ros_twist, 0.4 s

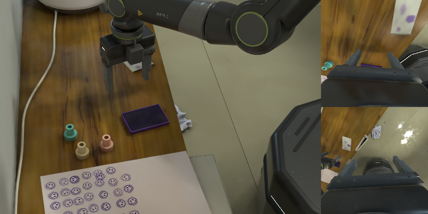R 575 17 276, 0 0 -100, 0 -100 0, 110. L 524 331 39, 0 0 -100, -42 -91 0, 80. Camera -54 1056 813, 41 -61 -68, -81 -58 4

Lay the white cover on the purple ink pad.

right_twist: {linear: {x: 0.000, y: 0.000, z: 0.000}, angular: {x: 0.00, y: 0.00, z: 0.00}}
right_gripper: {position: 0.110}
left_twist: {linear: {x: 0.009, y: -0.047, z: 0.002}, angular: {x: 0.00, y: 0.00, z: 0.02}}
left_gripper: {position: 0.080}
